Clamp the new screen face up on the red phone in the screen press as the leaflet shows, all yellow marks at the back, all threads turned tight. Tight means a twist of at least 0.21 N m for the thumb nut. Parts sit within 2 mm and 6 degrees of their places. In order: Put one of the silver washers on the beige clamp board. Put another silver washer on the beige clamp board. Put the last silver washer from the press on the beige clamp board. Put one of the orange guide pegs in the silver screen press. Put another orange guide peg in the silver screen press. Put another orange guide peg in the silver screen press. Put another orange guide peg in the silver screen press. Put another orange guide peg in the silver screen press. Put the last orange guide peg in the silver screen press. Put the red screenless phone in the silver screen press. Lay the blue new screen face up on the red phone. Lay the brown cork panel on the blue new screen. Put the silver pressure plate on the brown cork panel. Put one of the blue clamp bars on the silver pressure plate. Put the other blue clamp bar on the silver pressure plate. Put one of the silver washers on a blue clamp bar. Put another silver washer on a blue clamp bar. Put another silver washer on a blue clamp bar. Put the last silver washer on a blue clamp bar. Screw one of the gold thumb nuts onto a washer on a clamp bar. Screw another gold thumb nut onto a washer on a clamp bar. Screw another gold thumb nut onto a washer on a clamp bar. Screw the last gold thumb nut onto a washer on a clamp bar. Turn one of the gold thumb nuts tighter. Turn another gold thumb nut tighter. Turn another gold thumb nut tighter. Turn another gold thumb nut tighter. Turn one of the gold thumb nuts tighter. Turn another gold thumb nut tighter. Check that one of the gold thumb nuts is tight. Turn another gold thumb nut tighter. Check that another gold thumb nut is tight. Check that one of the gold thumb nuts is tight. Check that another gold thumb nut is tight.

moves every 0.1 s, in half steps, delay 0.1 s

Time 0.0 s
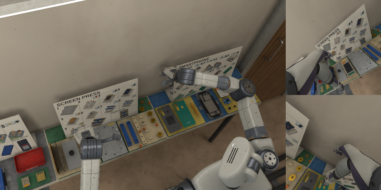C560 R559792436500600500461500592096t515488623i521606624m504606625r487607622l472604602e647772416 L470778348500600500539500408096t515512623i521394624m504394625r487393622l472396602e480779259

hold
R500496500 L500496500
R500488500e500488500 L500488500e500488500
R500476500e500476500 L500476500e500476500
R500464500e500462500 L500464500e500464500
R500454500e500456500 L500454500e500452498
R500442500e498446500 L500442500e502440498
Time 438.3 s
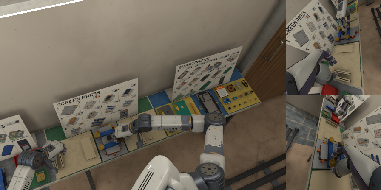C560 R503839373500600499401501513018t507531623i525562625m505566625r490540559l479540553e609782370 L429824346500600500447500415026t515474624i524432625m507433625r490459566l479461559e401776246

R499498506502534500500e499514492
R499498506500526498500t517531487i496487495m500482492r500501499l500501499
R501498506500524498500
R501498506500522498500t518530487m500483492r499502499
R500500500500498500500
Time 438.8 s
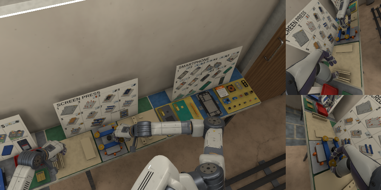C560 R503839373500600499407500537018t508531623i525561625m506566625r490542556l478541551e608785368 L429825346500600500447500415026t515474624i524432625m507433625r490459566l479461559e401776246

Rt517531487
hold
hold
Rt516531487
Rt514527490i497488496m500485494
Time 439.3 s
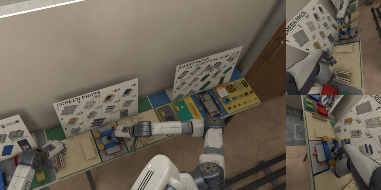C560 R503839373500600499406500534019t511530624i525562625m506566625r490543556l478542551e609784369 L429825346500600500447500415026t515474624i524432625m507433625r490459566l479461559e401776247

Rt506512497i498495499m500493498
Rt499500500i500501500m500501500
Rt499498500i500503500m500503500
Rt500496500i500505500m500504500
Rt503491500i500509500m500508500r500500503l500499501
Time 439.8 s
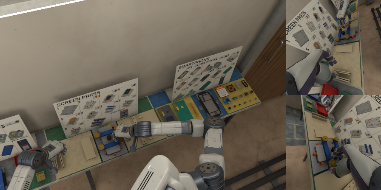C560 R503839373500600499406500534026t510527624i525566625m505569625r490543556l478542551e608784369 L429825346500600500447500415026t515474624i524432625m507433625r490459566l479461559e401776246

Rt504492500i499508500m501505500r500499504l501498505
Rt504496500i499505500m501501500r500498507l500499504
R500500500i499501500l500499503
Rr500501503l500500502
Rr500500502
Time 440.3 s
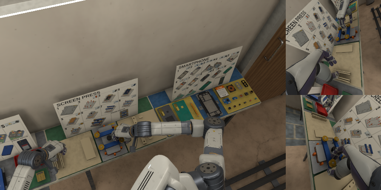C560 R503839374500600499406501535038t515520624i524573625m506573626r490541564l478540557e608784369 L429825346500600500447500415026t515474624i524432625m507433625r490459566l479461559e401776246

Rr500500502l501500502
R500498500r500499502
R500490500l500500502
R500480502
R496482512500484500500
R490490525500464500500l501499501
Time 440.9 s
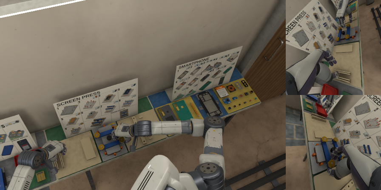C560 R502836374500600499405500532038t515520624i524573625m506573626r490540566l478540559e608783370 L429825346500600500447500415026t515474624i524432625m507433625r490459566l479461559e401776246

R485498540500442500500
R480500551500430500500
R479498557500424500500
R477498557500424502500
R480498547500434502500
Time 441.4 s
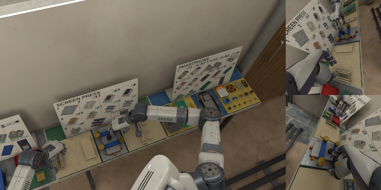C560 R498836386501600499402501478038t515520624i524573625m506573626r490540566l479539560e599774377 L429825346500600500447500415026t515474624i524432625m507433625r490459566l479461559e401776247

R484502534500446502500
R491510519502466502500
R496516510
R500516502
R500512500
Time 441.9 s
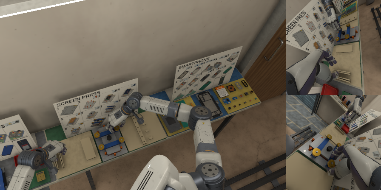C560 R496838391500600500411500454038t515520624i524573625m506573626r490540566l479539560e591776377 L429825346500600500447500415026t515474624i524432625m507433625r490459566l479461559e401776247

hold
hold
hold
R502500502500498500500
R501498504
R501498504498498498500
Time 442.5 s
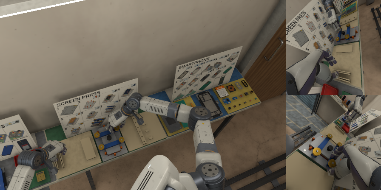C560 R496839391500600500411500453038t515520624i524573625m506573626r490540566l479539560e591777377 L429825346500600500447500415026t515474624i524432625m507433625r490459566l479461559e401776246

hold
hold
hold
Rt500511500i500489500m500488499
hold
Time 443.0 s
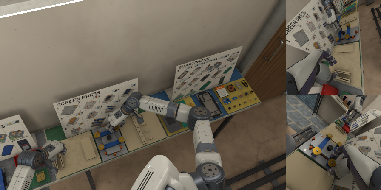C560 R496839391501600499412500453033t515522624i524570625m507570626r490540566l479539560e590776377 L429825346500600500447500415026t515474624i524432625m507433625r490459566l479461559e401776246

Rt500511500i500490500m500494500
Rt501501499i499499499m500498498
Rt502515495i498494497m499492496r500500498l500501498
Rt503528489i497487495m499485493r500500497l501500497
Rt504532486i497483494m499482492l501500497
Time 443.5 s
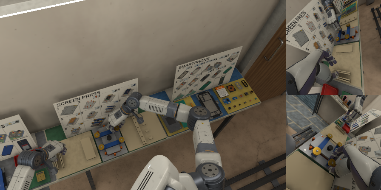C560 R496839391501600499412500453021t515530623i524565625m506566625r490540564l479539558e590776377 L429825346500600500447500415026t515474624i524432625m507433625r490459566l479461559e401776246

Rr500500497l501500497
R500500500502516500500t504532486i497481494m499481492r500500497
R500500500502546500500l500500498
R500500500502570500500r500500497l500500498
R500500502500578500500
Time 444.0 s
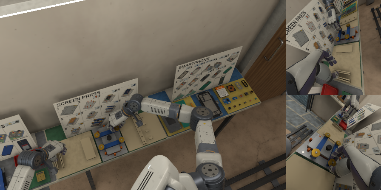C560 R496839391501600500403501475019t511531623i524565625m504565625r490540560l479539554e595776377 L429825346500600500447500415026t515474624i524432625m507433625r490459566l479461559e401776246

R499500504500574500500t509532486m501482492r500501497l500501498e533492497
R500500500500570500500
R502500500502566500500
R502500500502564500500t514532486r500501499l500501499
R502500500500556500500t518531487
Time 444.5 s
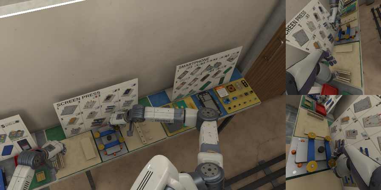C560 R496839391500600500405500531017t503532622i524562625m507565625r490541557l478541552e600778375 L429825346500600500447500415026t515474624i524432625m507433625r490459566l479461559e401776246

R504498503500542500500t521530488i498485494r500501499l500501499
R504498501500530498500
R501498496500524498500t521526489i496483493m499487494r499501499
R496498485500522500500t516523490i496481493m500494498r499501499
R492498485500520500500t515519492i496481493m500505503
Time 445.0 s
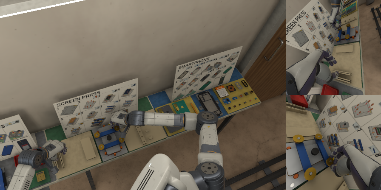C560 R497839393500600500417500555008t510536622i525566626m506553620r490542556l478542551e600782373 L429825347500600500447500415026t515474624i524432625m507433625r490459566l479461559e401776247

R492498485500528500500t516518493
R492498487498540500500t508516494i497486496m500499500r500501500
R492498487498544500500t508515495m500498499e473522492
R492498487500536500500t509516495i496485496m500495498
R492498489500526498500i496484496m500494499
